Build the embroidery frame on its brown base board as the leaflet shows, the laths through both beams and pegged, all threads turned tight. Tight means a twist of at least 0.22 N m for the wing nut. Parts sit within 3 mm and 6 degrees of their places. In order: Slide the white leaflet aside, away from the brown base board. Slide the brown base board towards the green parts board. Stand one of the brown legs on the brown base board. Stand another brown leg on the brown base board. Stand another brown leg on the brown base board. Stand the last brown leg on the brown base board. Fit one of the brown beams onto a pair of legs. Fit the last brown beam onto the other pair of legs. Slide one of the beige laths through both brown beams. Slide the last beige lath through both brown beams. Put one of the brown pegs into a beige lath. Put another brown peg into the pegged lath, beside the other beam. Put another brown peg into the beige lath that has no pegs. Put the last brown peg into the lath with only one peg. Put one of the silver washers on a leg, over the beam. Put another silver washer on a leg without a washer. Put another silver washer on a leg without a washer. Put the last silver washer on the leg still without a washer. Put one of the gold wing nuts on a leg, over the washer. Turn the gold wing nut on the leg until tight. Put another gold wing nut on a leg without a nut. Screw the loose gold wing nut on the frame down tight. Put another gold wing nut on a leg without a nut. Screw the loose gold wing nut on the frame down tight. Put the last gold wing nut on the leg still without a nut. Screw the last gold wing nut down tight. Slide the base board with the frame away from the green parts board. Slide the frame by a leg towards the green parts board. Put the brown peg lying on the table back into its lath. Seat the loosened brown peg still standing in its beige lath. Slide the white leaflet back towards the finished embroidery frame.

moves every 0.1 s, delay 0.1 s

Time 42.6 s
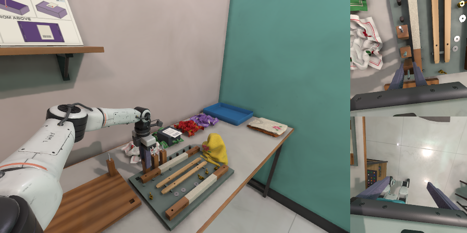C524 R590551259500600500566500425128e599497185 L466634408500600500567500426027e432546344 E549524

L499478495
L495478481
L490480467
L488486459500501500500
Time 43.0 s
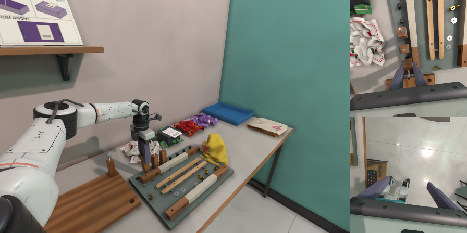C524 R590551259500600500566500425128e599497185 L464624402500600501567500426027e420544339 E549524

L487493455
L487498453
L487501453
L487504454e471510471
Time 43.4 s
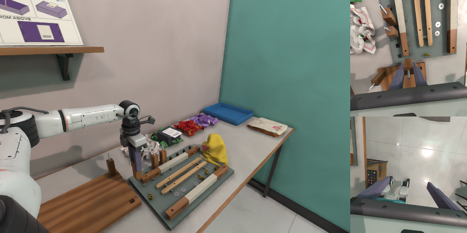C524 R590551259500600500566500425128e599497186 L458621383500600502566501425027e404546327 E549524

L488507457e476513473
L491509468e483507480
L495511480e490501488
L497508491e496500495
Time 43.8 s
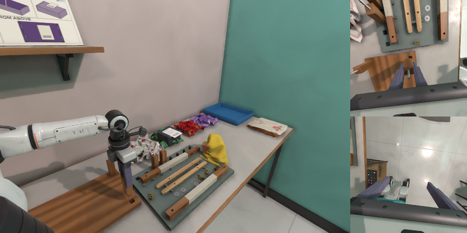C524 R590551259500600500566500425128e599497186 L454624368500600501566501425027e397550319 E549524

L499502498e499500499
Le500500500
L500500500500501500500
hold
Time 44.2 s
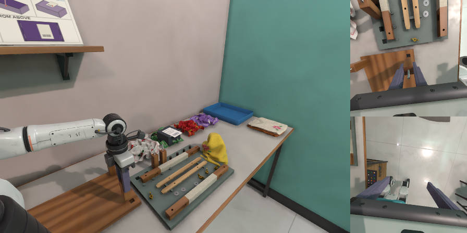C524 R590550259500600500566500425128e599497186 L453625365500600500566500425027e396549317 E549524

L500500500
hold
L502501501
L503502502
L503503503
